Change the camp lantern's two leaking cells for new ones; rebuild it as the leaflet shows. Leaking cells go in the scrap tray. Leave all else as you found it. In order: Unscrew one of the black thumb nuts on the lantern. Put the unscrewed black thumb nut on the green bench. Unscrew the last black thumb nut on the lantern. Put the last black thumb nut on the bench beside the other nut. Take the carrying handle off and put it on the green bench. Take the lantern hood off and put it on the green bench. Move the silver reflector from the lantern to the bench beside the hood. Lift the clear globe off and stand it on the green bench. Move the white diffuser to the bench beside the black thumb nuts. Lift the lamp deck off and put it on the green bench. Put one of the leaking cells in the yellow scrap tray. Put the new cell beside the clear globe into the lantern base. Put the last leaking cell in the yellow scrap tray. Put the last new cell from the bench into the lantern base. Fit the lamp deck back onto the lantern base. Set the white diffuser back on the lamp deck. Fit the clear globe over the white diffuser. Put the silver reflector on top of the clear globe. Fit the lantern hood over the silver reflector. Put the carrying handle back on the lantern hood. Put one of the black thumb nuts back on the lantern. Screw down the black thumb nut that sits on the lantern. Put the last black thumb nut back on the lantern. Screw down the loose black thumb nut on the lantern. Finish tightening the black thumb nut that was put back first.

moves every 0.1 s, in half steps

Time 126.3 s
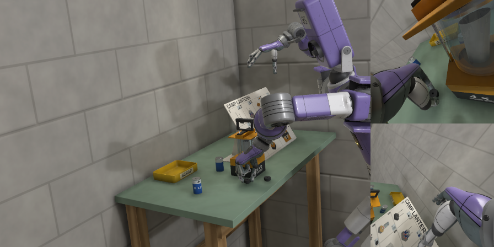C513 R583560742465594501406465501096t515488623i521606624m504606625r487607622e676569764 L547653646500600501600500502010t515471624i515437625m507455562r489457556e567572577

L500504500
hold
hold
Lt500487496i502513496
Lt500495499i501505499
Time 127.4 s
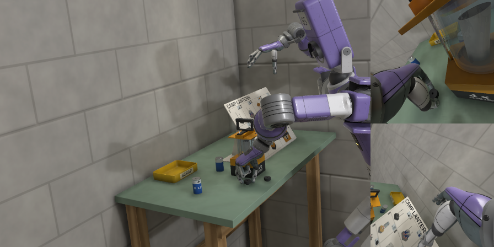C513 R582560742465594500406465501096t515488623i521606624m504606625r487607622e676570764 L547654646500600501600500502016t515475624i515432625m507455563r489457556e567573577

Li500496500m500500506r501503506
Lm500500506r501502506
Lm499500506r500501505
Lm499501505
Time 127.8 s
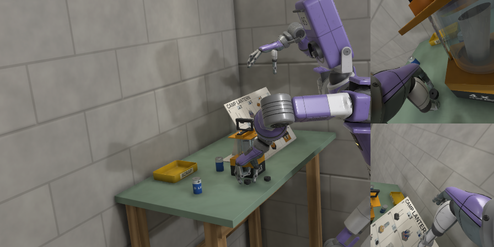C513 R583560742465594500406465501096t515488623i521606624m504606625r487607622e676570764 L547654646500600501600500502021t514478624i515428625m506456571r490460564e567573577

L500496500r500500502
L500480500500502502500
L500460500500504502500t501504500i500496500
Re500500500 L500434500500510500500t501509500i500491500e512454480
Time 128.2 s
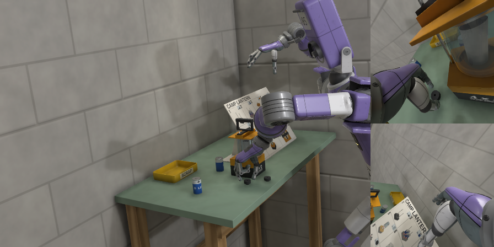C513 R582560742465594500406465501096t515488623i521606624m504606625r487607622e676570764 L547649646499600501600501500022t515479624i515427625m506457574r490460566e568570576

L500412498500516500500t500514500i499486500e521434468
L500398500500522500500t500517500i500484500e528432465
L502398500500522498500t500518500i500483500e532438466
L500398500500522498500t500514500i500487500e534444466
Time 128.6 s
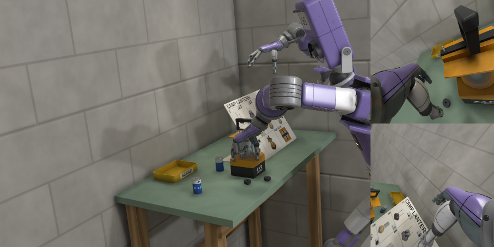C513 R583560742465594500406465501096t515488623i521606624m504606625r487607622e676570764 L547629646499600501599501486052t515499624i515407626m506457574r490460566e573556569

L500396500500524500500e535448469
L501396506500524500500e534452476
L503396515500522500500
L505406534498522500500
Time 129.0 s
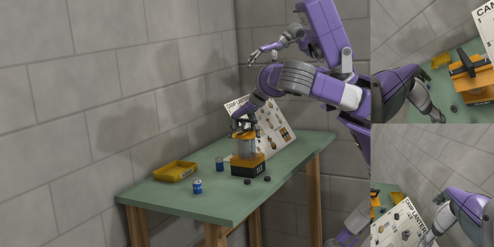C513 R583560742465594501406465501096t515488623i521606624m504606625r487607622e676570764 L547606647499600501595501469063t515506624i515400625m506457574r490460566e581546564

L507416553498522500500
L509436573500522500500e495468552
L512458588500522500500e488474567
L513480593500522500500e481490572
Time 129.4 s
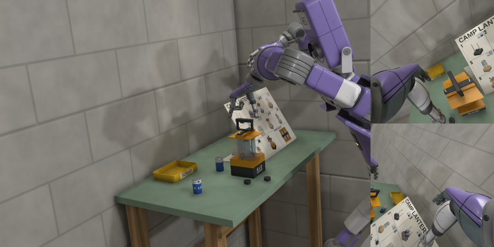C513 R583560742466594501406466501096t515488623i521606624m504606625r487607622e676570765 L549591662500600500588500453063t515506624i515400625m506457574r490460566e580539575

L514498589500520500500e479500569
L510514561502516500500e484508548
L504522531502510500500
L500518510
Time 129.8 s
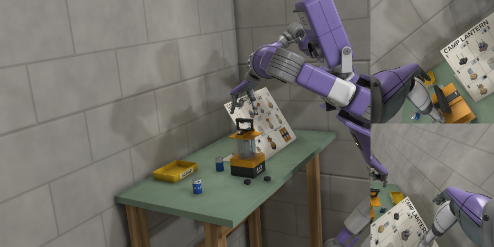C513 R582560742466594501406466501096t515488623i521606624m504606625r487607622e676570764 L551593676500600500582500443063t515506624i515400625m506457574r490460566e576540586

hold
hold
hold
L502514500500502500500t500497500i500501500
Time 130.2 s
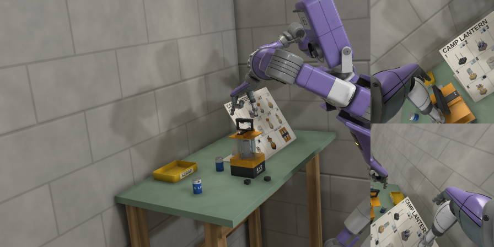C513 R583560742465594500406465501096t515488623i521606624m504606625r487607622e676570764 L551594676500600500582500443063t515506624i515400625m506457574r490460566e576541586

L502528500t500492501i500506501m500500499r500500499
L502530500t500498500i500502500m501500500r500500501
L502522500m500500501r500500501
L500512500m500500501
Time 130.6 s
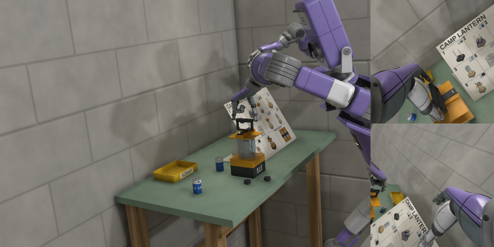C513 R582560742465594500406465501096t515488623i521606624m504606625r487607622e676570764 L552599676500600500582500442057t515502625i515403626m506457574r490460566e574543586

L500504500
hold
Lt500497500i500502500
Lt500494500i500505500
hold
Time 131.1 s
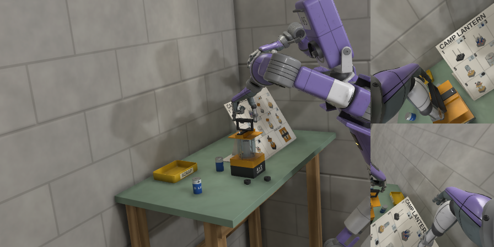C513 R583560742465594500406465501096t515488623i521606624m504606625r487607622e676570764 L552600676500600500582500442052t515499624i515406626m506457574r490460566e574543586

Lt500495500i500504500
Lt500495500i500504500
Lt500499500i500501500
Lt500494501i500505501m500500499r500500499
Lt501487500i501512501m500500497r500500497
Lt501481499i501518500
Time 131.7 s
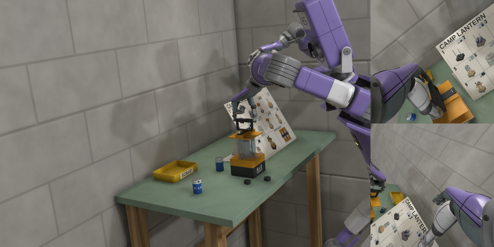C513 R583560742465594500406465501096t515488623i521606624m504606625r487607622e676570764 L552600676500600500582500442047t515495625i515409626m506456572r490460564e574543586

Lt501482499m500500497r500500497
Lm500500497r500500497
Li501517500m500500497r500500497
Lm500500497r500500497
Lt500480499i501519500m500500497r500499497
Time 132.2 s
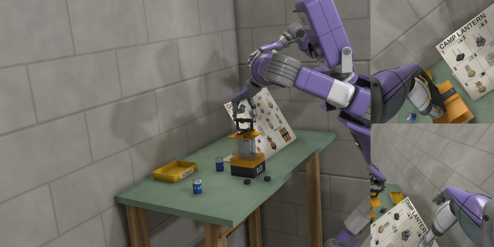C513 R583560742465594500406465501096t515488623i521606624m504606625r487607622e676570764 L552600676500600500582500442047t515495624i515410626m506456568r490460560e574543586

L500488500t500478499i501521500m500500497r500499497
L500472500i501522499m500500497
L502446500t501478499m500500497r500499498e514476501
L510428500m500499498
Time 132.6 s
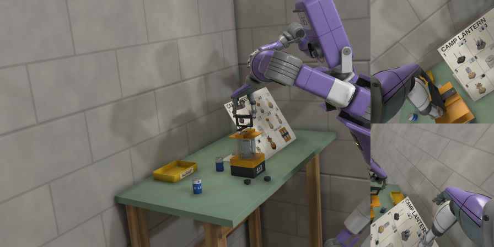C513 R582560742465594501406465501096t515488623i521606624m504606625r487607622e676570764 L552594676500600500582500442047t515495624i515410626m506456564r490459557e576541586

L528432496r500499499e511482494
L544452493e506492491
L565488491e506494491
L584520491e497508495
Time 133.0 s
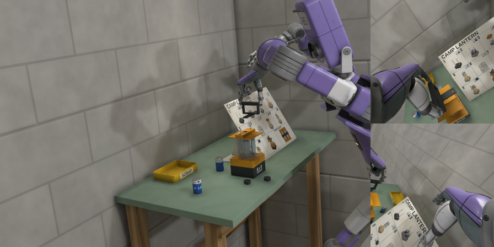C513 R582560742465594500406465501096t515488623i521606624m504606625r487607622e676570764 L561584675500600500582501442047t515495625i515410626m506455563r490458556e578538584

L588542500e492510510
L585554514
L574558536
L564558554
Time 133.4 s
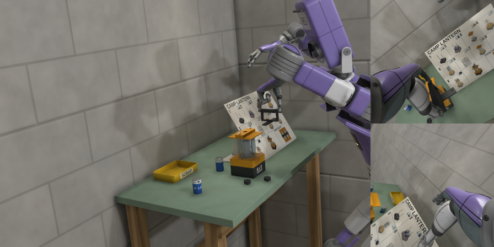C513 R583560742465594501406465501096t515488623i521606624m504606625r487607622e676570765 L579595678499600500582501442047t515495625i515410626m506455563r490458556e576539592

L551558568500502498500
L540562574
L529572567
L521584554e485560579
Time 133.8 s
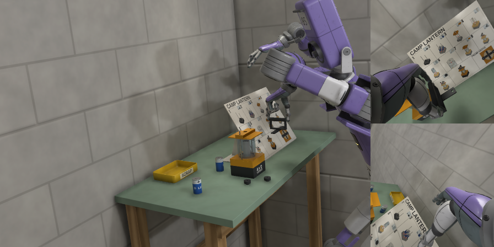C513 R583560742466594501406466501096t515488623i521606624m504606625r487607622e676570765 L588609693500600500581500442047t515495625i515410626m506455563r490458556e575543612

L514594538e471598559
L507600524e469624542
Re500502500 L504600511e473634523
L501596504e482630508
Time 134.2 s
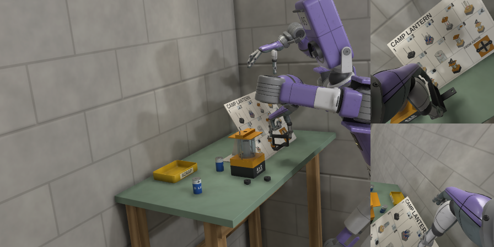C513 R582560742466594501406466501096t515488623i521606624m504606625r487607622e676570764 L591630699500600500581500442047t515495625i515410626m506455563r490458556e569567622

L502580500e491606502
L502558500e498576500
L500534500t502477498r500499500e501552496
L498520498e503536497
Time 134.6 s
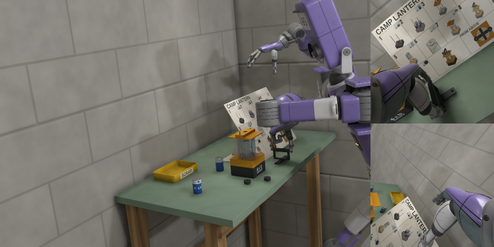C513 R583560742465594500406465501096t515488623i521606624m504606625r487607622e676570764 L591643699500600500581500441047t515495624i515410626m506455563r490457556e568585622

L500510498e501526496
L500504500e501522496
hold
hold
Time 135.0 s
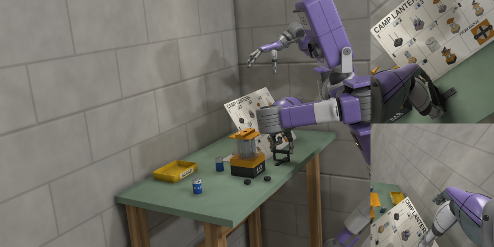C513 R583560742465594500406465501096t515488623i521606624m504606625r487607622e676570764 L591644699500600501581500441047t515495624i515410626m506455563r490457556e569590621

hold
hold
Lt501489500i501511500
Lt499500500i500501500e500510498
Lt500501500i500499500
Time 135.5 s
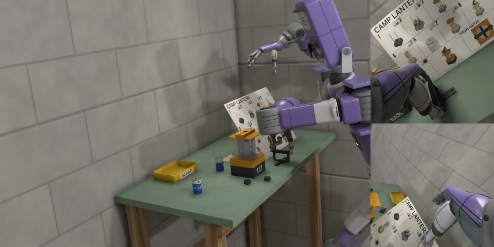C513 R583560742465594501406465501096t515488623i521606624m504606625r487607622e676570764 L591644699500600500581500442049t515496624i515408625m506455563r490457556e569591621

Lt500501500i500499500e502510500
Lt500501500i500498500
Lt500502500i500498500
Lt500510500i500492500m500501504r500502504
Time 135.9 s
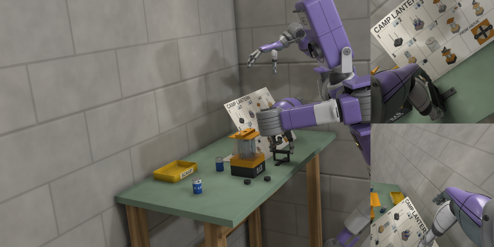C513 R583560742465594500406465501096t515488623i521606624m504606625r487607622e676570764 L591644699500600500581500442053t515499624i515405625m506455563r490457556e569592621

Lt500510500i500492500m500500506r500501505
Li500496500m500500506r500501505
Lm500500506r500501505
Lm500501505r500501504
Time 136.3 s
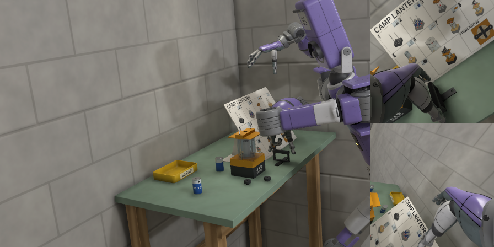C513 R583560742465594500406465501096t515488623i521606624m504606625r487607622e676570764 L591644699500600500581500442065t515508624i515399625m506456572r490459563e569592621

Lr500501503e502514498
L500490500
L500472500e498480502
L500448498r500500501e495460503
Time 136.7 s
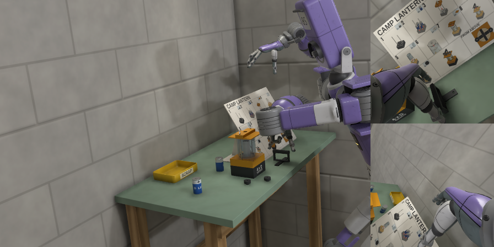C513 R582560742465594500406465501096t515488623i521606624m504606625r487607622e676570764 L591640699500600501581500442065t515508624i515399625m506457574r490460565e569591621

L498426498e496456501
L489410494t500494500i500506500e493436492
L478406487t500489500i500511500e494402480
L467408481t500489500i501511500e496380460
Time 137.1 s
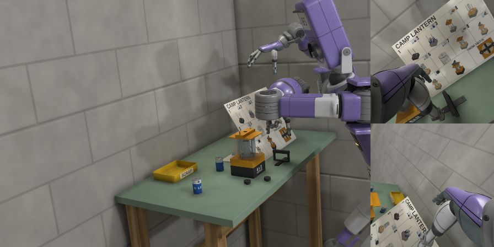C513 R582560742466594500406466501096t515488623i521606624m504606625r487607622e676570765 L587621697500600501581500442051t515499625i515408625m506457574r490460566e567576619

L454414474t500490500i501511500e505382446
L443422468t500489500i500511500e508406434
L435434462t500497500i500503500e504448431
L425442458t500490499i500509499m500500498r500500498
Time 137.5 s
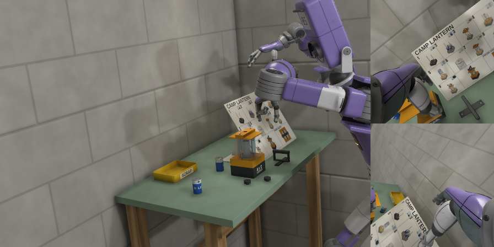C513 R583560742465594500406465501096t515488623i521606624m504606625r487607622e676570764 L575605690500600501581500441037t515490625i515418625m506457574r490460566e568557605

L422450455t500498500i500502500m500500501r500501500
L420460452t500497500r500500501
L418474452r500500501
L431502461
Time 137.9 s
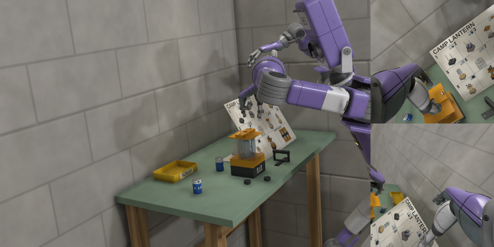C513 R583560742465594500406465501096t515488623i521606624m504606625r487607622e676570765 L557597680500600501581500441032t515486625i515421625m506457575r490460566e568557591

L447534470500498502500
L467548483
L487544493
L497530497
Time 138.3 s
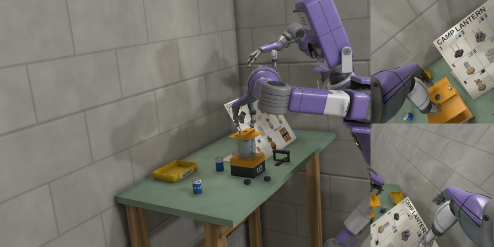C513 R582560742465594500406465501096t515488623i521606624m504606625r487607622e676570764 L552607676500600500581500442032t515486625i515421625m506457575r490460566e567564586

L500514500
L500506500
hold
hold
hold
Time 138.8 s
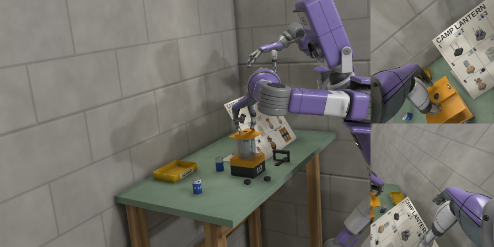C513 R583560742465594500406465501096t515488623i521606624m504606625r487607622e676570764 L551608676499600500582501442032t515486625i515421625m506457575r490460566e567565586

L500518498t500497500i500503500m500500499
L500536498498500498500t500492499i500508499m500500498r500500498
L498528500t500495500i500504500m500499500r500500499
Lt500496500i500504500m500500501r500500501
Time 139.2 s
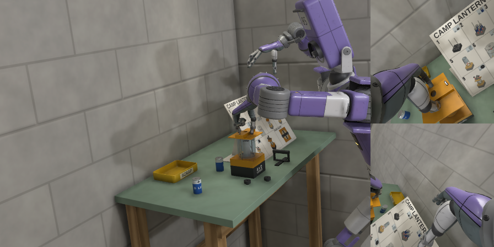C513 R583560742465594500406465501096t515488623i521606624m504606625r487607622e676570764 L551612676501600500582499442024t515481624i515426625m506457573r490460565e566568586

Lt500497500i500504500r500500501
Lt500496500
Lt500496500i500504500
Lt500499500i500502500
Lt500493498i501508498m500500498r500500498
Lt501487497i502514497m500500497r500500497
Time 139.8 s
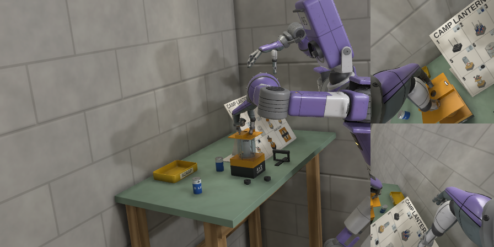C513 R583560742465594500406465501096t515488623i521606624m504606625r487607622e676570765 L551613676500600500582500442019t515477624i515430625m506457574r490460566e566568586

Lt501484496i502515496m500500497r500500497
Lt501484496i501515496m500500497r500500497
Lm500500497r500500497
Lm500500497r500500497
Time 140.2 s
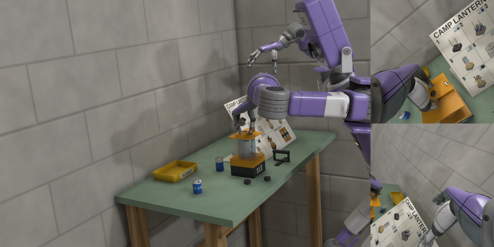C513 R583560742465594500406465501096t515488623i521606624m504606625r487607622e676570764 L551613676500600500582500442017t515476624i515431625m506457570r490460562e566568586

Lm500500497r500500497
hold
L500498500t502482496i503517496m500500497r500499498
L500486500t502480495i503518495m500500497r500499498
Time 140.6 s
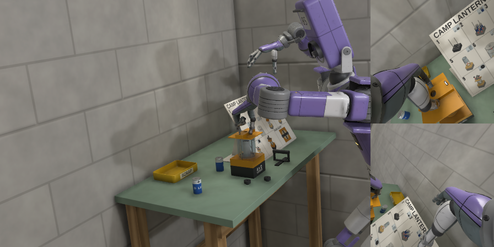C513 R583560742465594500406465501096t515488623i521606624m504606625r487607622e676570764 L551613676500600500582499442017t515476624i515431625m506457566r490459558e566568586

L500470500i503519495
L502446498m500499498r500499499
L500422498
L491408496m500499499r500499499
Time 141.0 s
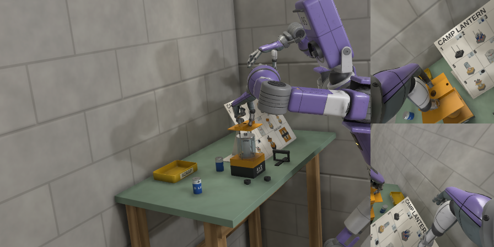C513 R582560742465594500406465501096t515488623i521606624m504606625r487607622e676570765 L551602676500600500582500442017t515476624i516431625m506456563r490458557e567562586

L480404490
L460426477
L440452467
L425486458e504506472
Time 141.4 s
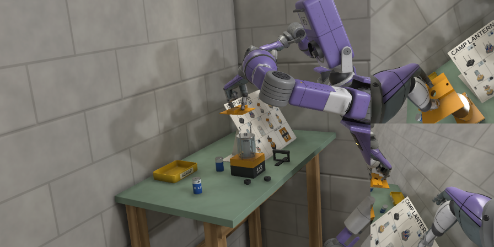C513 R583560742465594500406465501096t515488623i521606624m504606625r487607622e676570765 L543585671501600500581499442018t515476624i516431625m506455563r490458556e569557584

L416514454e501522467
L412534453502500502500e499532467
L417546456
L429562460
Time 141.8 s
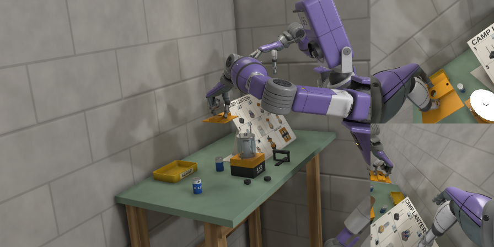C513 R582560742465594500406465501096t515488623i521606624m504606625r487607622e676570765 L525592661500600500581500442018t515476624i516431625m506455563r490458556e569563578

L438574466
L450588473
L465594480
L480600490e501548488
